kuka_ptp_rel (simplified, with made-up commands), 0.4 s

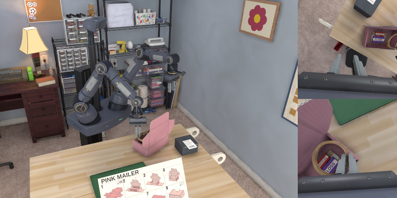R joints -50 48 -37 94 -15 45 76, 518 -91 122, 24 -24 -94, -71 -71 0, 6. L joints -9 29 2 56 -21 98 8, 532 233 347, 0 0 -100, 0 -100 0, 30. Torso joints 591. Base. Camera 1508 -1100 1120, -59 66 -46, 74 67 1

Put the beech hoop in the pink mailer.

R: PTP_REL {A1 -2.43, A2 5.01, A3 2.00, A4 -6.91, A5 2.15, A6 4.65, A7 3.45}
R: GRIP(0.2)
